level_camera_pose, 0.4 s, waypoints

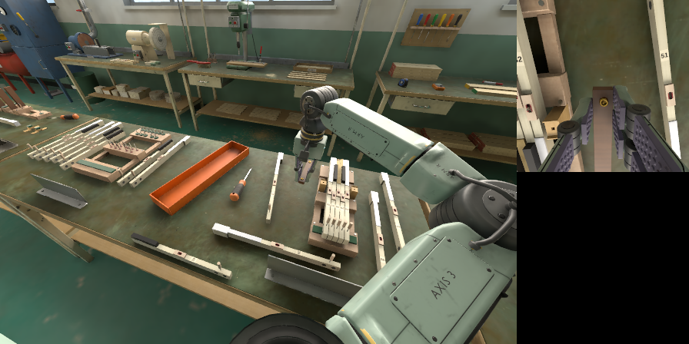R 151 425 473, 0 100 0, -90 0 43, 20. Base. Camera 539, 0 66 76, 100 0 0
R538606368500600500410500543020 B500500500

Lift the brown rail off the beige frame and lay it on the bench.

R536624368499600500406500535009
